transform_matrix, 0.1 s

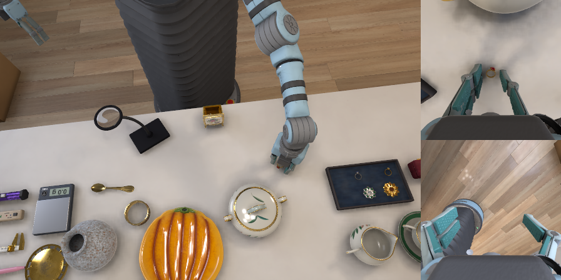R 429 -354 100, 0 0 -100, 0 -100 0, 120. L 264 628 19, 0 0 -100, 21 -98 0, 37. Camera 601 668 844, -29 -29 -91, -63 78 -5
right matrix: 1.000 0.000 -0.001 0.429 0.000 -1.000 -0.001 -0.354 -0.001 0.001 -1.000 0.100; gripper: 0.120
left matrix: 0.978 0.207 -0.003 0.264 0.207 -0.978 -0.002 0.628 -0.004 0.001 -1.000 0.019; gripper: 0.037

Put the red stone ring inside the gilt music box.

right matrix: 1.000 0.000 -0.001 0.429 0.000 -1.000 0.000 -0.354 -0.001 0.000 -1.000 0.100
left matrix: 0.978 0.208 -0.003 0.264 0.208 -0.978 -0.001 0.629 -0.003 0.000 -1.000 0.019; gripper: 0.015
